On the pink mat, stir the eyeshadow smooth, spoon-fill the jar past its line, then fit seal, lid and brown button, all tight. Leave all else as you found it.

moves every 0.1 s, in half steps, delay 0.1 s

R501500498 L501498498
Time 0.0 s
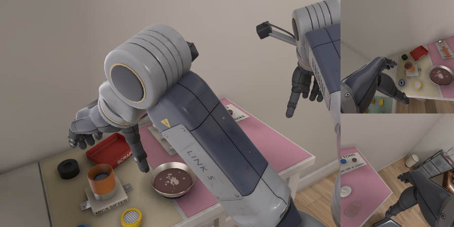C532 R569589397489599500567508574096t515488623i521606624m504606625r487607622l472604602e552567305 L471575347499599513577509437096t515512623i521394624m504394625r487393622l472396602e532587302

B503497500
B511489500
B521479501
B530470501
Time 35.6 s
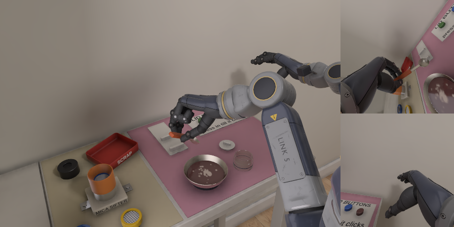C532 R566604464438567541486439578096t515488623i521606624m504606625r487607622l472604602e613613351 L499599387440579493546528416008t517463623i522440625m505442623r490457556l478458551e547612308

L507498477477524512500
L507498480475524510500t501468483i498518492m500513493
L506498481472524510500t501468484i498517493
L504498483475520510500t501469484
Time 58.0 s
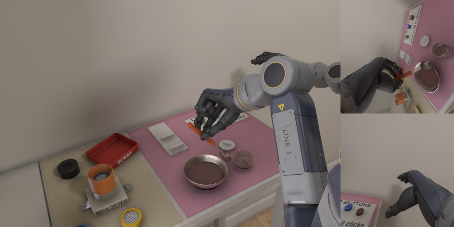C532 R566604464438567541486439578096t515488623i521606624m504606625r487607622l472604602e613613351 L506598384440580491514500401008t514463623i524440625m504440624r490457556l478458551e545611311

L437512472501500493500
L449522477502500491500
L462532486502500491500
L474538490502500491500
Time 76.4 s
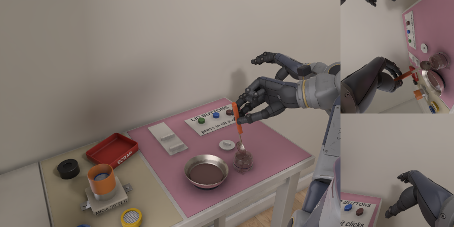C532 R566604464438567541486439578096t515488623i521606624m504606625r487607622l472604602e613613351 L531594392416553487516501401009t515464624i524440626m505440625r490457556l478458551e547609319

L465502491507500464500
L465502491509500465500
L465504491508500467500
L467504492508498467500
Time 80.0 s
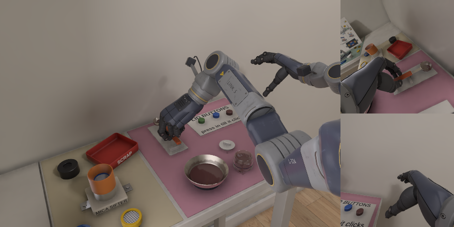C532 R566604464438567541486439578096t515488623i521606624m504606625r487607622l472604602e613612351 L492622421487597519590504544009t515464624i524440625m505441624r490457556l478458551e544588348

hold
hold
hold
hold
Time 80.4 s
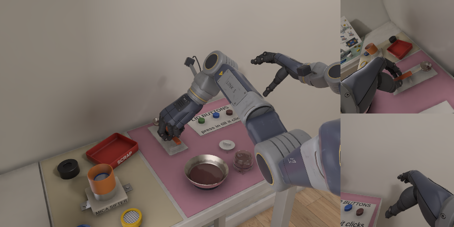C532 R566604464438567541486439578096t515488623i521606624m504606625r487607622l472604602e613612351 L492622421487597519590503544009t515464624i524440625m505441624r490457556l478458551e544588348

L498498496
hold
hold
hold
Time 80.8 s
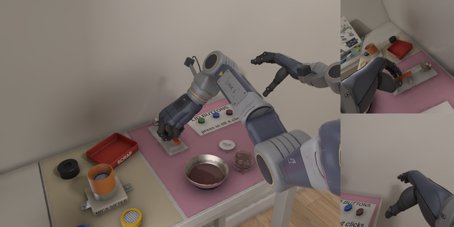C532 R566604464438567541486439578096t515488623i521606624m504606625r487607622l472604602e613612351 L492622421487597519590503543009t515464624i524440625m505441624r490457556l478458551e544588348

hold
hold
L500508497
L498516499
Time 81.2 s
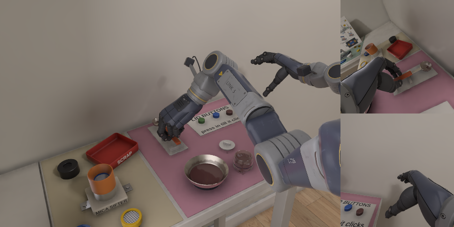C532 R566604464438567541486439578096t515488623i521606624m504606625r487607622l472604602e613612351 L492623421487597519590503543009t515464624i524440625m505441624r490457556l478458551e544589348

L498516499t502480492i498510496
L500512497
L500506497502498501500
Lt503478492i498511496m500510496
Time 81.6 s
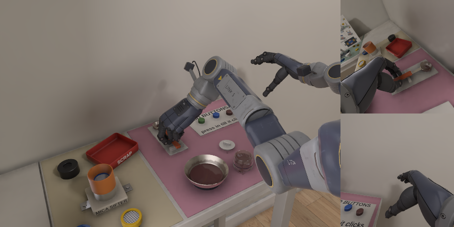C532 R566604464438567541486439578096t515488623i521606624m504606625r487607622l472604602e613612351 L492625421487597519590504544009t515464624i524441625m505441624r490457556l478458551e544589347

L501500498500500500500t503476490i498512495m500511495
hold
Li498512496
Lt503477491
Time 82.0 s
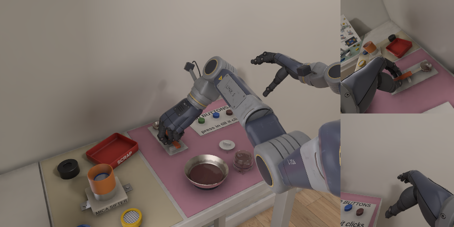C532 R566604464438567541486439578096t515488623i521606624m504606625r487607622l472604602e613612351 L492625421487597519590504544009t515464624i524440625m506441624r490457556l478458551e544589348

hold
hold
Lt502479492i498511496m500510496
Lt502480493
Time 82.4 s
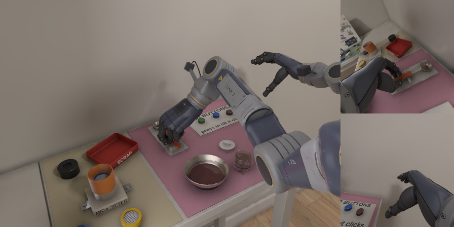C532 R566604464438567541486439578096t515488623i521606624m504606625r487607622l472604602e613612351 L492625421487597519590504544009t515464624i524440625m506441624r490457556l478458551e544589348

Rm500498500 Li498510496
Ri498500500m500481499r500489501l500498501
Ri496500500m500456485r500458494l502476507
Ri495500500m502445462r502437467l506446496
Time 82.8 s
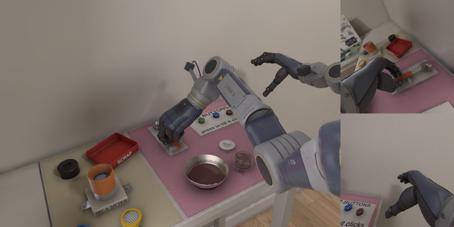C532 R566604464438567541486439578092t515488623i519606624m504584623r487590622l472598605e613612351 L492625421487597519590504544009t515464624i524440625m506440625r490457556l478458551e544589348

Rm502459456r503449447l507439468
Ri498500500m502482469r502476456l504462454
Rr501496479l502489463
Rm500499493l500500484
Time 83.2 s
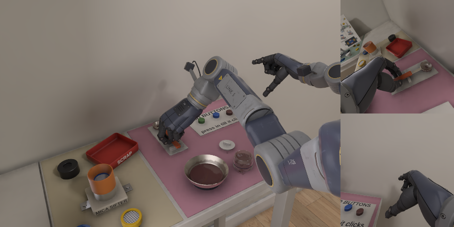C532 R566604464438567541486439578072t515488623i516605624m506544579r490539570l478539563e613612351 L492625421487597519590504544009t515464624i524440625m506440625r490457556l478458551e544589348

Rr500501495l501500494
Rr500501496 Lt502482493i499509497m499509496
Rr500500498 Lt502484494i499508497m499508496
Rr500500499
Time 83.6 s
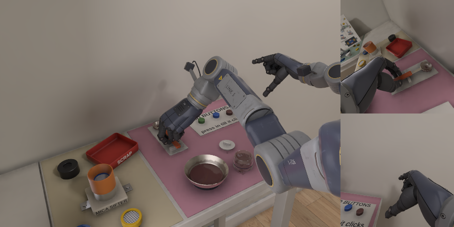C532 R566604464438567541486439578072t515488623i516606624m506543575r490540567l479539559e613612351 L492625421487597519590504544009t515464624i524440625m506440625r490457556l478458551e544589348

hold
Lt502482493i498509497m500509496
Lt503478491i498511496m500511495
Lt503477490i498512496
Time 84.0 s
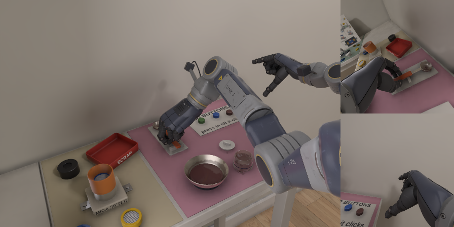C532 R566604464438567541486439578072t515488623i516606624m506543575r490540566l479539559e613612351 L492625421487597519590504544009t515464624i524440625m506440624r490457556l478458551e544589348

Rt500502500i500499500 Lt503479492i498511497m499510496
Rt500510501i500491501 Lt501491497i499505498m499505498
Rt500513501i500488501 Lt500501500i500499500m500499500
Rt500513499i500484496 Lt500502500i500498500m501498500
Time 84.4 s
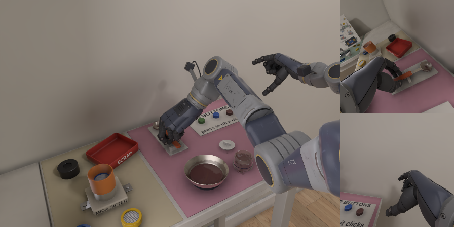C532 R566604464438567541486439578059t515496624i516597625m506543575r490540566l479539559e613612351 L492625421487597519590504544010t515465624i524440625m506440625r490457556l478458551e544589348

Rt500512493i500486489 Lt500503500i500497500m500497500
Rt500513485i500486483 Lt500503500i500496500m500496500
Rt501511484i501490487 Lt500508500i500493500m500493500r500501502l500501501
Rt501511489i501490494 Li500495500m500495500r500502506l500500503
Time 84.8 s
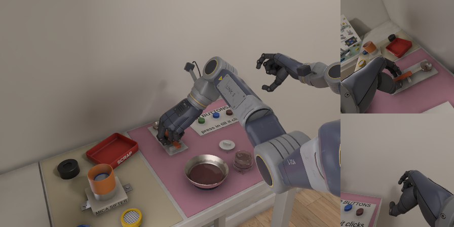C532 R566604464438567541486439578032t516513611i516577609m506543575r490540566l479539559e613613351 L492626421487597519590504544020t515469624i524435625m506435625r490457556l478458551e544589348

Rt501512495i501490499 Lr500501504l500501504
Ri501489500 Lm500499501r500503504l501502506
Rt501510500i501495500 Lr500502504
Rt500503500i500499499
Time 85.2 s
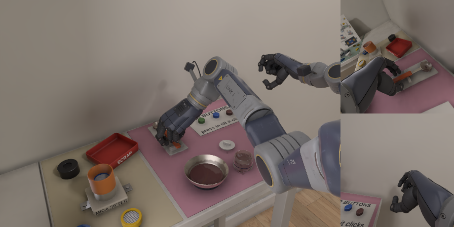C532 R566604464438567541486439578014t517526607i517566608m506543575r490540566l479539559e613612351 L492626421487597519590504544028t515474624i524432625m506431625r490461562l479461557e544589348

Rt500504498i501491496m500500498r500501498l500501499 L500498497l500500502
Rt500498500i500497500m501500500r500501500l500501500 Lr500500502
Rt501501500i500499501l500500501 Lr500499501
Rt501506498i501495498m500501500r500499500l500500501 Lr500499501
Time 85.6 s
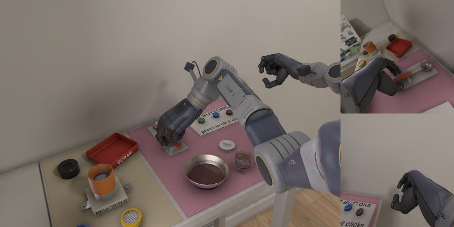C532 R566604464438567541486439578010t517528606i518563608m507543574r490541566l479539559e613612351 L492626421487597519590504544028t515474624i524432625m506431626r490460565l478461559e544589348

Rt501500500i500501500m499500500 Lr500499501
Rt500500501r500499500
Ri499504502m500500501r500500501
L500488497
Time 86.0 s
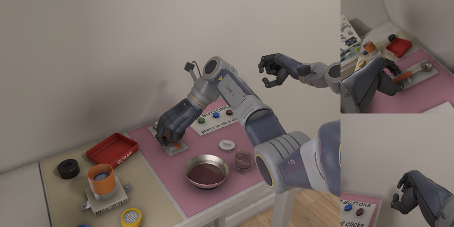C532 R566604464438567541486439578009t518529607i518564607m506543574r490540566l479539560e613612351 L492626421487597519590504544028t515474624i524432625m506431626r490460566l478461559e544589348

L500474497
L497450492504506501500
L492426482510516501500
L478422465513522501500
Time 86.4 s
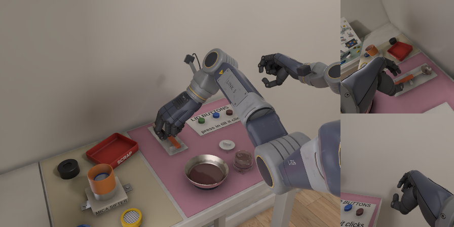C532 R566604464438567541486439578009t518529607i518564608m506544574r490540566l479539560e613612351 L491615419488596523592502539028t515474624i524432625m506431626r490460566l478461559e544591346

L464428444516526503500
L455440429516526503500
L449450421514524505500
L445460420514522505500
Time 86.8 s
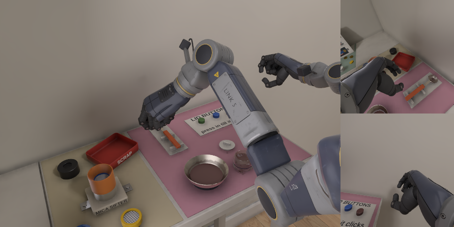C532 R566604464438567541486439578009t518529607i518564608m506544574r490540566l479539560e613613351 L482601406491593536598501521028t515474624i524432625m506431626r490460566l478461559e542600335

L445466417514520505500
R494498489494504498500 L444472415513518506500
R486498477487508494500 L444476415515518507500
R476500463482514490500 L442482415515520507500
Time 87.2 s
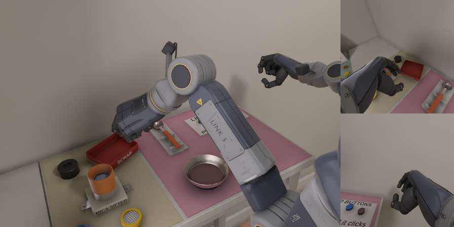C532 R565604462440570539487443581009t518529607i518564608m506544574r490540566l479539560e607611349 L469595388493588547600504506028t515474624i524432625m506431626r490460566l478461559e538606324

R470502452476520487500 L442484415515520507500
R466506444474524488500 L442488415516520509500
R465508440475524486500 L444492415518522510500
R463514439475524483500 L455494429516522509500
